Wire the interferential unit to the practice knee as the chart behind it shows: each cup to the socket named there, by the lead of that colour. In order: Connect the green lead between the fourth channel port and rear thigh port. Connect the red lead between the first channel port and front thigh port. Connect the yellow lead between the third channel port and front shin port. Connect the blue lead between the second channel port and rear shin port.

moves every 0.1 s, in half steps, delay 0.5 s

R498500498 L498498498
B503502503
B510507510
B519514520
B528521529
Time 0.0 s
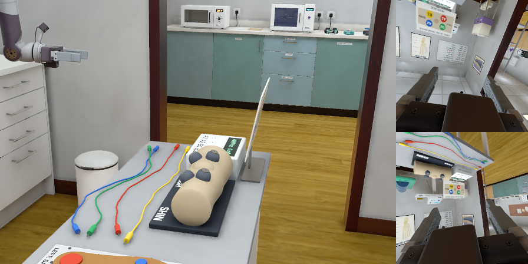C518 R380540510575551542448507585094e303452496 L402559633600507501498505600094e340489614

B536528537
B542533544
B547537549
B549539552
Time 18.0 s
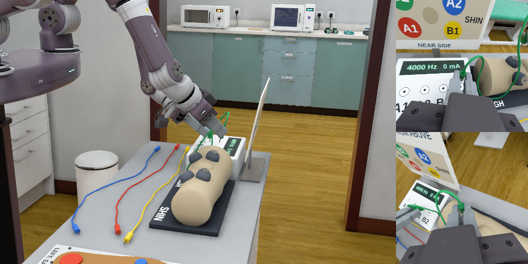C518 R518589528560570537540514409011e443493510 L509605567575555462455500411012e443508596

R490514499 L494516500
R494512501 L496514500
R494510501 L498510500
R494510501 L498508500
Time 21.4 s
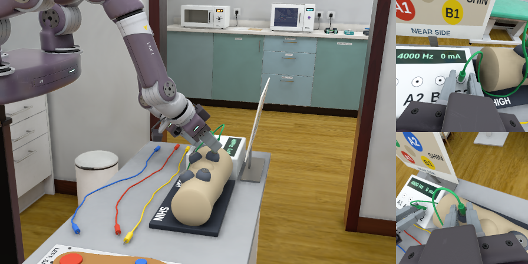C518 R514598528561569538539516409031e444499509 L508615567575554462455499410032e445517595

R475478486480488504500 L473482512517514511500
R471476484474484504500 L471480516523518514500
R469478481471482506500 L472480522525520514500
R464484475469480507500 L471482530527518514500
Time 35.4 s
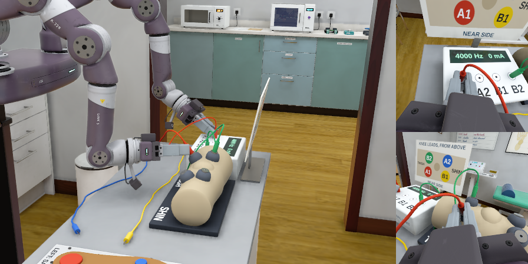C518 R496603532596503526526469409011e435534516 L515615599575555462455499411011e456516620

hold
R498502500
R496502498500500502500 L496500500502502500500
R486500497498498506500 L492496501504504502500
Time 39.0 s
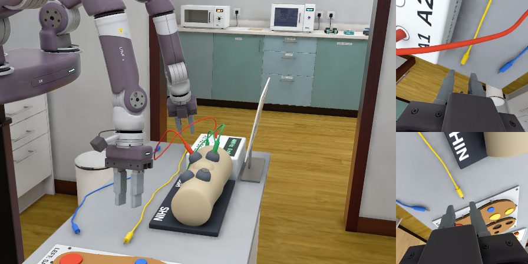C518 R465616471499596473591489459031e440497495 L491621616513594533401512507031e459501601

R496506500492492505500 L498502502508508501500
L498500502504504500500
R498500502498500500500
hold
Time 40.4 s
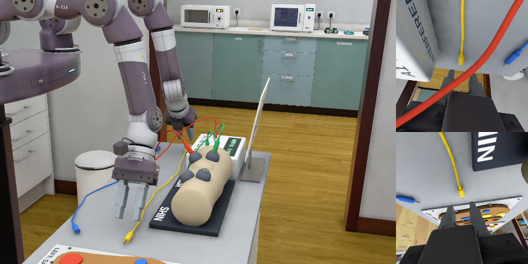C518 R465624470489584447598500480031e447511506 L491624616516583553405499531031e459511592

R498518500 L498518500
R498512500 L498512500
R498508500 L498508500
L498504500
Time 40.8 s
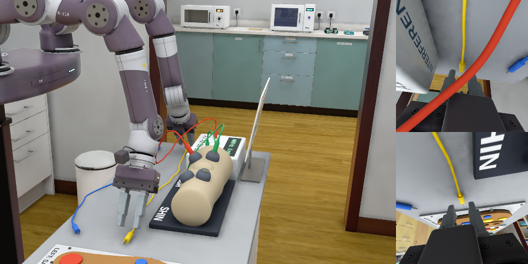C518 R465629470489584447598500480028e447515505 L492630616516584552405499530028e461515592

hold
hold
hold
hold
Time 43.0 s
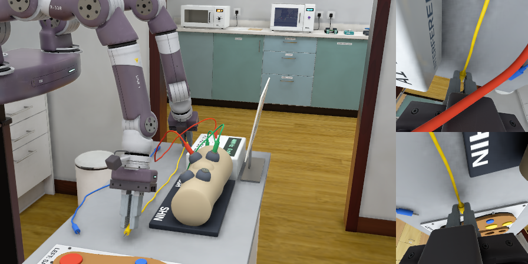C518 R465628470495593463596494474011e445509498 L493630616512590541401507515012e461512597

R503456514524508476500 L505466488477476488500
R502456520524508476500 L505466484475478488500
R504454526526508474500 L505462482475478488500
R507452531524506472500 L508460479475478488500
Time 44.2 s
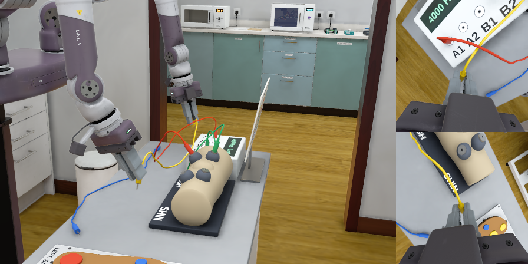C518 R470600481546587515578468446011e429483481 L498608606526596494413521455012e460487611

R523492542523500468500 L522490450471484484500
R523500538523500468500 L520496453471482484500
R521504534523500470500 L518502455473482484500
R520510528523502470500 L515510463473482482500
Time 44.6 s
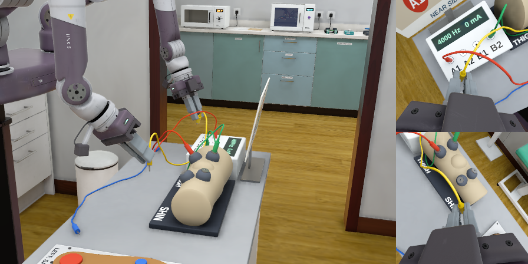C518 R475594490564571528569461439011e428485479 L502602596539590478423519440012e458483610

R518514522523504470500 L513516469473482482500
R517518513522504472500 L508520479475480482500
R515520507520506472500 L505522488477480484500
R510516503516506477500 L500520496483484487500
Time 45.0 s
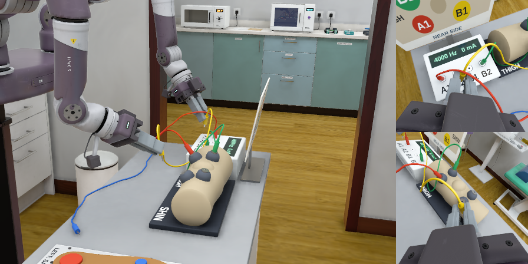C518 R480592499578549539560458432011e433495477 L507600585553578466434513426012e460487607

R504512502509504485500 L498514500491490491500
R500506502505502492500 L496506502495494494500
hold
L498498500
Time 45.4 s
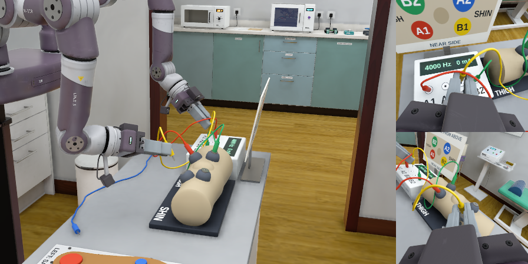C518 R485594504587523543549458424011e437513476 L511603578567563461447505416012e464498602

hold
hold
hold
hold
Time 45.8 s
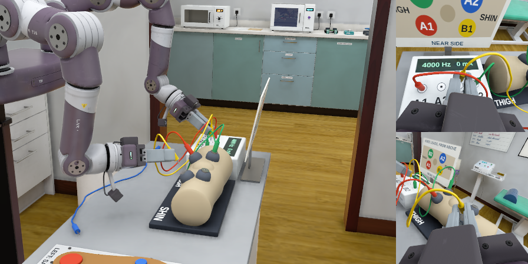C518 R487597504590508542541459419011e438524476 L511607577575554462455500411012e466506601

R498498502
hold
hold
R500506500 L496506502
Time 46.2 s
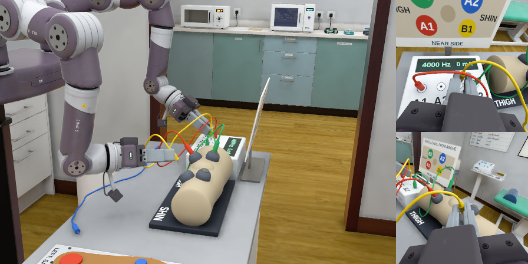C518 R487597504590509542542459419011e438525476 L511607577575554462455500411012e466506600

R502514500 L494514503500500502500
R504514500 L494516503
R504510498 L496514502
R504508498 L498510502
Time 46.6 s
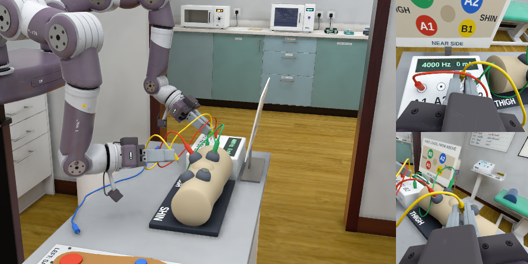C518 R487597504590509542542459419011e438525476 L511607577575554462455500411012e466506600

R504506500 L498508500
R504506500 L498508500
R504506500 L498508502
R502504500 L498506502
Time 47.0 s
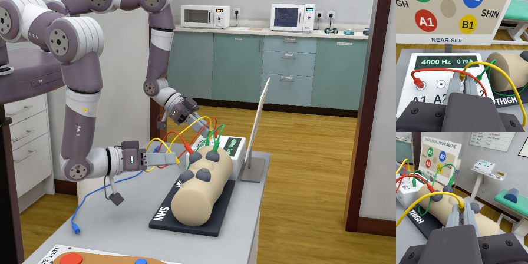C518 R488600504590509542542459419011e438527476 L510609577575555462455500411012e466508601

R502504500 L498508502
R502504500500502500500
hold
R502502500500500502500
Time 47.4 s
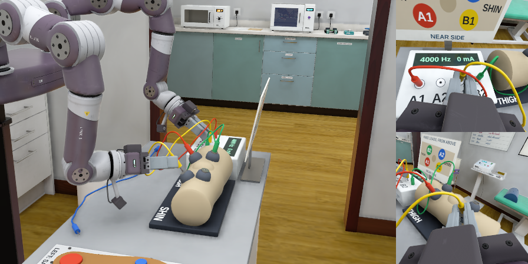C518 R489602503590509542542459419011e439529477 L510612577575555462455500411012e467511600

hold
hold
R504506500 L498510502
R508512499 L498518502
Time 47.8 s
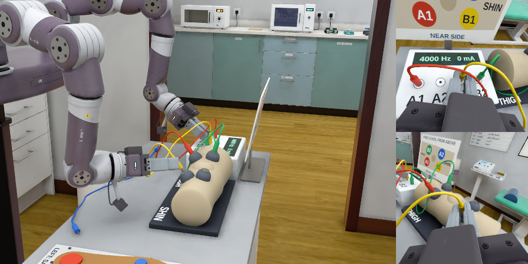C518 R489602503591507542541459419011e439530477 L510613577575554462455500411012e467513601

R512518499 L498524502
R514520499 L496526502
R516522497 L498532502
R520526498 L498536500
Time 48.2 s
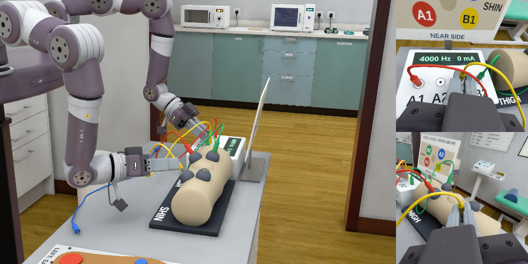C518 R489603503590507542541459419011e439530477 L510613577575554462455500411012e467513601

R520526498 L498536500
L498534500503500510500
hold
hold
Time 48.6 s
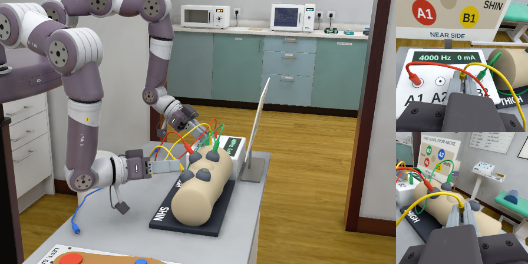C518 R490604503590505543541459419011e439533477 L510614577577551461455500411012e467516601

hold
R508510501 L498516500
R502502502 L498504500
R500498502 L498498500
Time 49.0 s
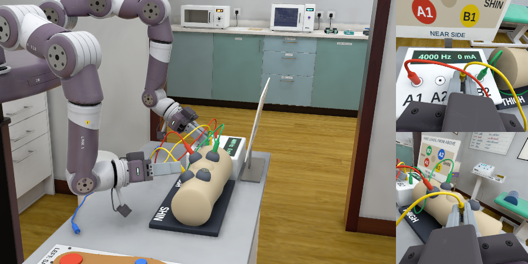C518 R491605503590504543541458419011e439535478 L510615577577550461455500411012e467518601

R498496502 L496496502
L496494502
R498496502
hold
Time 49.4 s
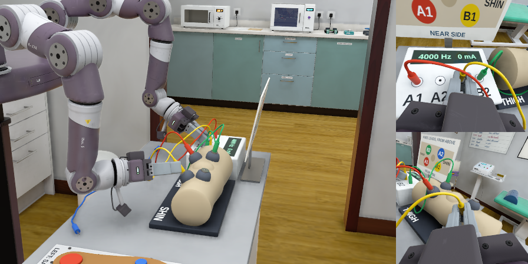C518 R491605503590506542541459419011e439534478 L510615577576552461455500411012e467517601

hold
R498496502500500498520 L496494502500500500520
hold
hold
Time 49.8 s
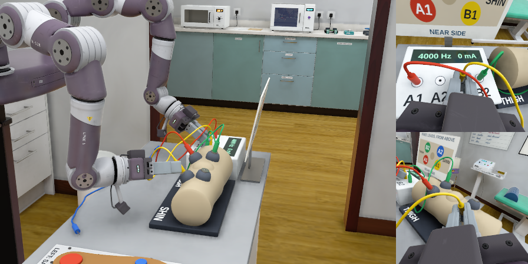C518 R491605503590509542541459419011e439532477 L510615577575555462455500411011e467515601

hold
R494500500500500502500 L496500502
R486498495500498506500 L490496505502502504500
R481496492495494512500 L481492508505506510500
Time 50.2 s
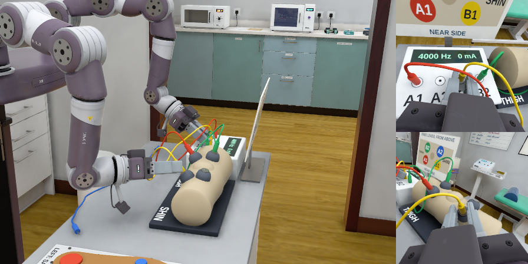C518 R491604503591508542541459419031e439531477 L510615577575555462455500411030e467514600

R475494490492488519500 L475488512509512515500
R471494490490484527500 L471486514510514519500
R471496490488484529500 L469486515512516521500
R471496488484484529500 L466486517514518521500
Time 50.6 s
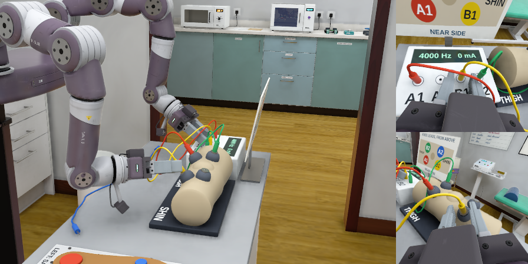C518 R490604503590509542542460419031e439531477 L509615578574555462455500411031e467514601

R469496485482482529500 L464486519516518521500
R467496485482482529500 L462486523518518522500
R465496487482484529500 L460488525518518520500
R463496485480486528500 L457490529518516520500
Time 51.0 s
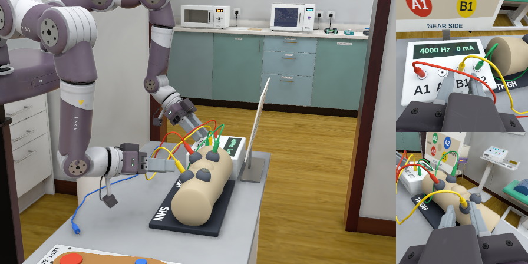C518 R485603500584526548555462425031e436522472 L504612580564566460447500415031e466506604

R461498485478486526500 L455492532520516520500
R461500485478484526500 L457494535521516518500
R459500485478484526500 L459496537521516518500
R457500484476486524500 L459500539521516518500
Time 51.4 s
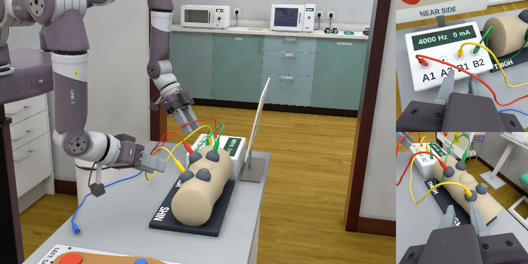C518 R478603497569549552571466438031e432508470 L497609585547580462436501423031e463495608

R457500482474486524500 L459502539523516516500
R457502482474486524500 L461504537523516516500
R455504482474484524500 L463506537523516516500
R453504482472484522500 L465510535523518514500
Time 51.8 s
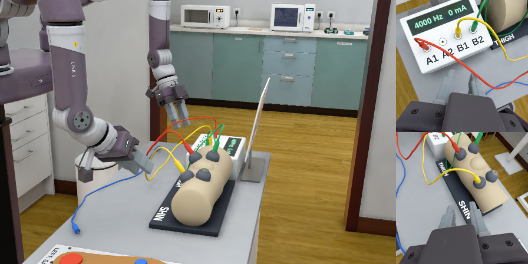C518 R470603493552570549583473451031e429496472 L488608592531590470427503432031e460487610

R455506482472484520500 L467512533523518514500
R455508484472484518500 L469512532523518514500
R455510484470482518500 L474512528521520512500
R457512484471482516500 L474514524521520510500
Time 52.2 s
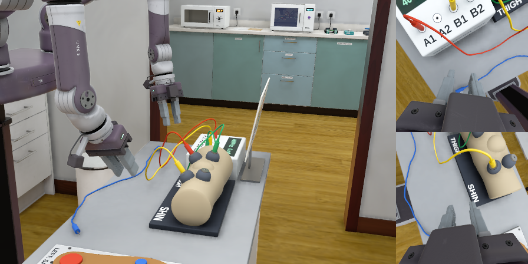C518 R460604489534586539591480464031e428488475 L479608601517597483419504442031e458484611

R461512485471482514500 L474516520521520510500
R463514487471482512500 L478514518521520510500
R465516489473482510500 L485514515519520508500
R465516491475480510500 L487514513518520505500
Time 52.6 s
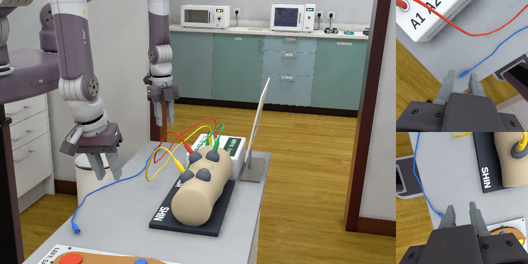C518 R451605485517596523597488479031e427483480 L473611608506600498411504455031e457484610

R466518493473480508500 L487514511518520505500
R468522493472478504500 L489516509520522506500
R470524494472476502500 L491516507520522504500
R472524494474476502500 L492514505520524504500
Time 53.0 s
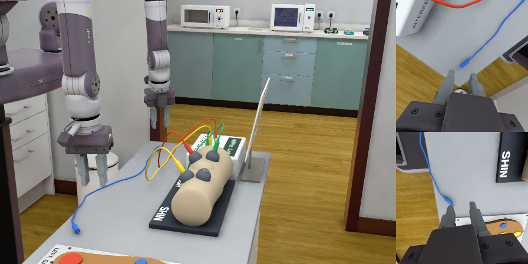C518 R443608481506600503600494494031e429482485 L468614612500599514405504470031e455488607

R476524494474476500500 L494514505518524503500
R480526494474474498500 L496516504518524501500
R484524497476474496500 L496514502520524500500
R488524499477474492500 L496512502518524499500
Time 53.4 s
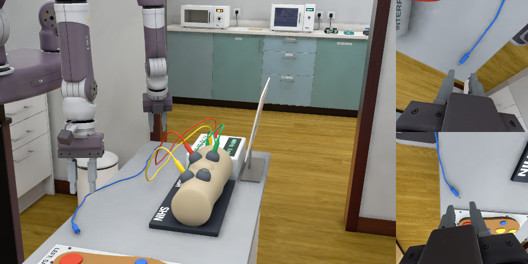C518 R437613479503598483599499511031e425487493 L466618615499596528401503487031e454494602

R492524499479476488500 L496512500518524499500
R494520500481476488500 L496512500516522499500
R496514500487482491500 L498508500512516499500
R498510502493490491500 L500504502508512499500
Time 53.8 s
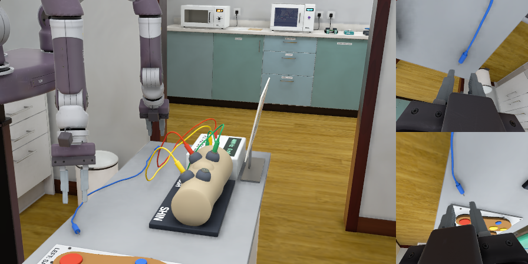C518 R434618478509593465595502530031e420495501 L466622615504591541400502505031e453500596

R498504502496496496500
hold
L498500500
hold
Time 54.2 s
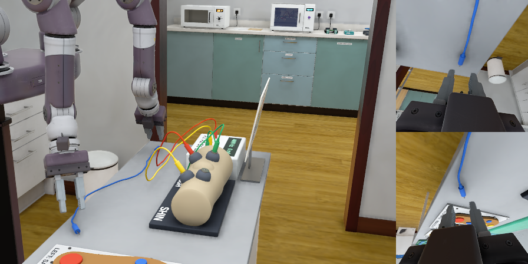C518 R432623478523586454589501546031e416504505 L465625615512585551403500522031e452506589

R498502502500500500497 L498502500500500500496
R500512502e514514497 L500512500
R502522502 L504522500
R504528502500498500500 L504530500
R504530502 L502530500
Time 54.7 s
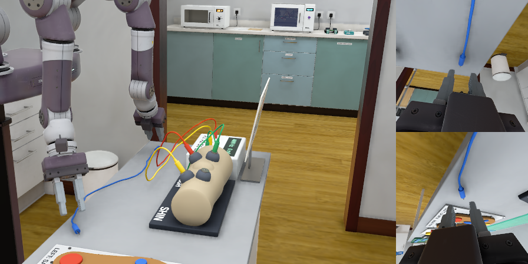C518 R433624478527584452587500549031e415507506 L465625616514584553403500526031e451508587

R500524502e531526493 L500524500
R498516502e531518493 L498518500e504512500
R498512502 L498512500
R498506502 L498508500
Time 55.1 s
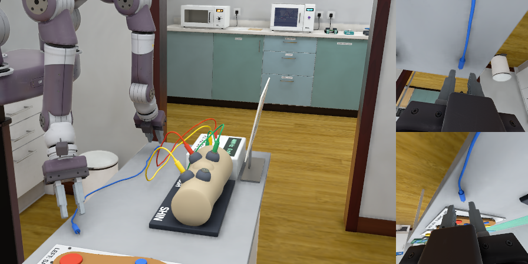C518 R433627478527584452587500549028e417510506 L466628615514584553403500526027e452511587

R496502502e510504497
Re510502497
hold
hold
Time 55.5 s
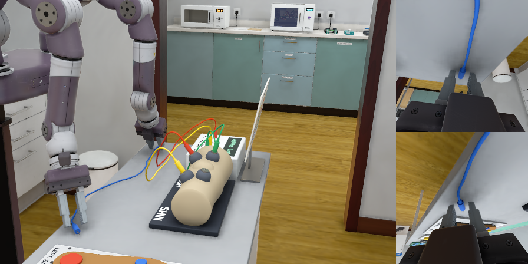C518 R434633478527584453587500550028e421516505 L466634615514584553403500526027e453516587

R500498500500500500472 L500500500500500500473
hold
hold
hold
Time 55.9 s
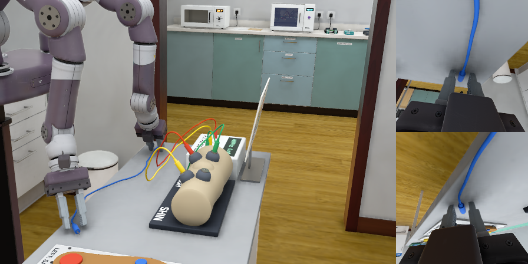C518 R433634478527584453587500550028e423517505 L466635615514584553403500526027e453518587

hold
hold
R498488500502502498500 L498492502498498500500
R498478502506506499500 L498484502494492500500
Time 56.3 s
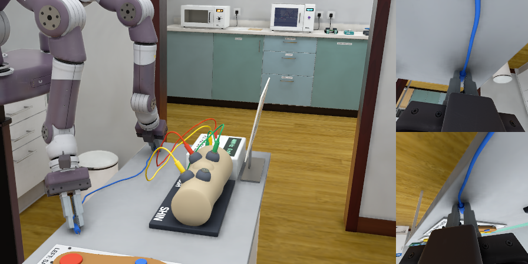C518 R434634478527584453587500550011e423517505 L466635615514584553403500526011e453518587

R500468502514514497500 L498478502488484499500
R504460502520520496500 L498476500484478497500
R508456503523522494500 L500476500480474496500
R510456503525524494500 L500476500478472496500
R514454503525526494500 L502474500478474494500
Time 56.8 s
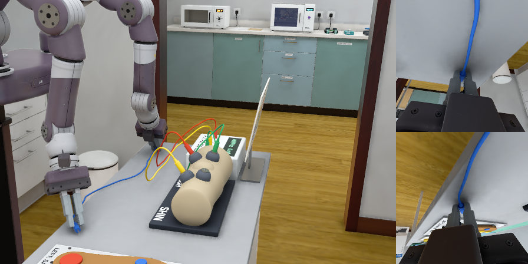C518 R434633478527584453587499549011e423516504 L466634615514584552403500525011e453517587

R520452506525526494500 L504474498480474494500
R525450508526524496500 L504474498478474494500
R533448509526524496500e472452498 L506472497479474492500
R541448511527526494500e474460504 L508470497479474490500
